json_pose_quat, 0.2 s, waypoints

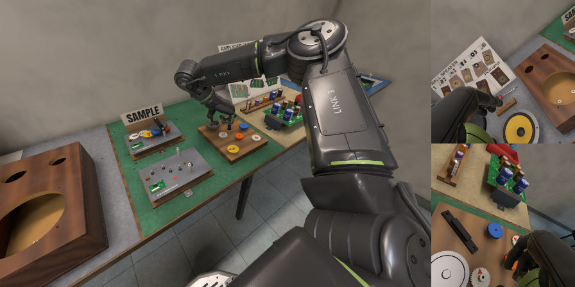R 485 -328 84, -1 0 -100, -32 -95 0, 11, tips 18 28 107, 18 66 107, 6 43 75, -10 40 66, -21 39 60. L 249 346 354, 0 0 -100, -100 0 0, 96, tips 15 12 123, 21 -106 124, 4 -106 125, -13 -107 122, -28 -104 102. Base. Head -33 42. Camera 90 -45 432, 62 -40 -67, -54 -84 0
{"right": {"position": [0.485, -0.328, 0.084], "rotation": [0.001, -0.986, 0.165, 0.004], "gripper": 0.011, "thumb": [0.018, 0.028, 0.107], "index": [0.018, 0.066, 0.107], "middle": [0.006, 0.043, 0.075], "ring": [-0.010, 0.040, 0.066], "little": [-0.021, 0.039, 0.060]}, "left": {"position": [0.249, 0.346, 0.354], "rotation": [0.000, 0.708, -0.706, 0.002], "gripper": 0.096, "thumb": [0.015, 0.012, 0.123], "index": [0.021, -0.106, 0.124], "middle": [0.004, -0.106, 0.125], "ring": [-0.013, -0.107, 0.122], "little": [-0.028, -0.104, 0.102]}, "base": [0.000, 0.000, 0.000], "head": [-0.575, 0.737]}

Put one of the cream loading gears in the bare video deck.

{"right": {"position": [0.487, -0.338, 0.062], "rotation": [0.000, -0.982, 0.189, 0.002], "thumb": [0.018, 0.029, 0.106], "index": [0.017, 0.066, 0.108], "middle": [0.006, 0.044, 0.074], "ring": [-0.010, 0.041, 0.066], "little": [-0.021, 0.039, 0.059]}, "left": {"position": [0.249, 0.346, 0.353]}, "head": [-0.572, 0.737]}
